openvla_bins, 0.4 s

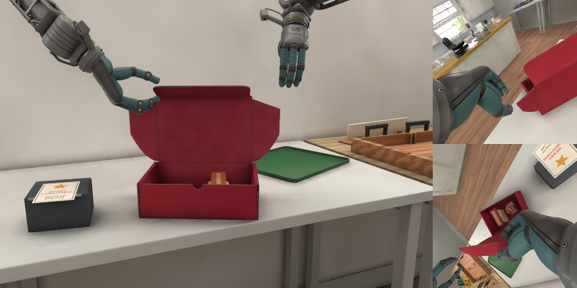R -144 -123 890, 94 4 33, -1 100 -8, 28, tips 15 24 124, 21 68 126, 4 67 125, -13 68 122. L 162 -153 931, -10 97 21, 10 -20 97, 30, tips 15 -25 124, 21 -69 126, 4 -69 125, -12 -70 122. Base. Camera 1145, -1 -97 -22

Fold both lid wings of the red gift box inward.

104 119 123 103 128 129 71 128 128 128 128 128 128 128 128 128 128 128 128 128 128 128 128 128 128 78 128 128 128 128 128 128 128 128 128 128 128 128 128 128 128
